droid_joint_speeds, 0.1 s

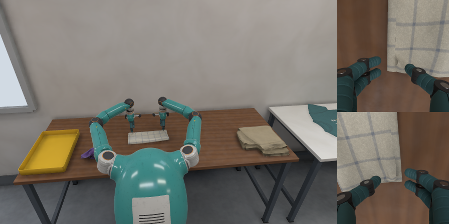R joints 128 51 -78 72 100 -94 50, 623 -124 852, 0 0 -100, 100 -1 0, 40, tips 0 -29 145, 12 28 147, -12 28 147. L joints 127 53 -77 74 -81 94 -129, 619 126 854, 2 -1 -100, -100 -1 -2, 40, tips 0 29 145, 12 -28 147, -12 -28 147. Torso joints 294. Base. Camera -831 -12 1877, 85 -9 -52, -11 -99 0

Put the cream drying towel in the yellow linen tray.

[-0.14, -0.11, -0.01, -0.13, -0.02, 0.05, -0.06, 0.68, 0.000, 0.000, 0.000, 0.000, 0.000, 0.000, 0.000, 0.000, 0.000, -0.12, -0.11, -0.04, -0.14, -0.01, -0.03, -0.06, 0.68, 0.000, 0.000, 0.000, 0.000, 0.000, 0.000, 0.000, 0.000, 0.000, 0.000, 0.000, 0.000, 0.00]
